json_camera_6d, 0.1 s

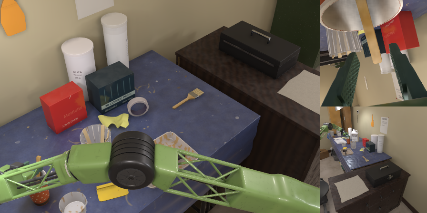R -457 217 1330, 23 -17 96, -96 -19 20, 45. Base. Camera 1974, 0 -74 -67
{"arm": {"position": [-0.457, 0.217, 1.330], "rotation": [-0.145, 0.968, 0.204, -0.962, -0.186, 0.199], "gripper": 0.045}, "base": [0.000, 0.000, 0.000]}

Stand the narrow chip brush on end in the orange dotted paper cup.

{"arm": {"position": [-0.464, 0.216, 1.296], "rotation": [-0.144, 0.968, 0.205, -0.962, -0.185, 0.199], "gripper": 0.045}, "base": [0.000, 0.000, 0.000]}
